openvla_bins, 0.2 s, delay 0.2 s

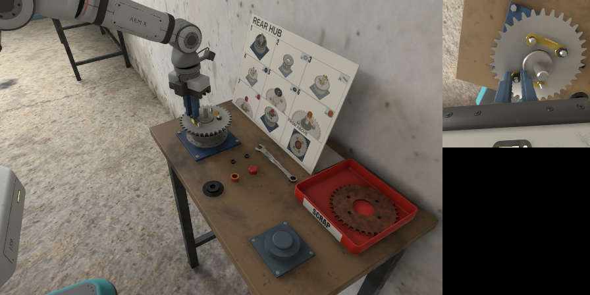R -83 -102 911, 4 76 65, 81 35 -46, 14. Base. Camera 605, -4 -76 -65

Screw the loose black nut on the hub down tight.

127 127 128 124 67 76 66 128 128 128
